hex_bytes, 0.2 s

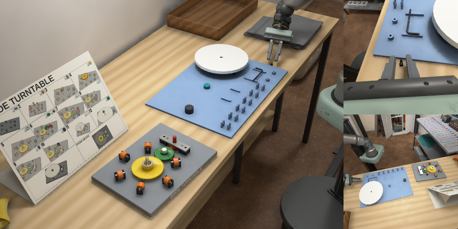R 410 967 1642, -28 65 -71, -93 0 37, 22. Base. Camera 1003, -1 61 79, 100 1 0

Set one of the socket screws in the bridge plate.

792800859806820803CF0800800800
